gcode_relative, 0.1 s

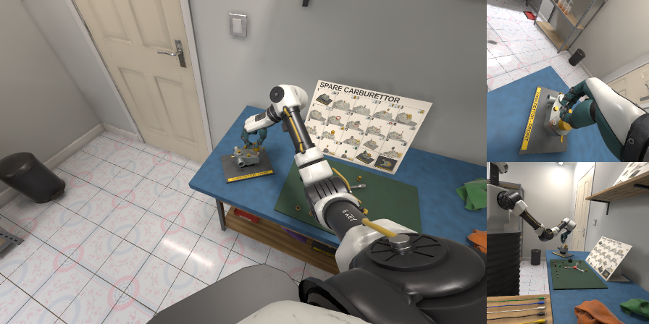R 541 -309 158, 3 5 -100, 50 87 6, 10, tips 15 33 125, 24 58 126, 6 58 125, -10 41 61, -21 40 55. Base. Head -26 49. Camera 68 -39 694, 58 -28 -76, -43 -90 0

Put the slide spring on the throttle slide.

G91 G1 X12.2 Y11.9 Z-2.0 A0.1 B0.1 C-0.5 S0.0
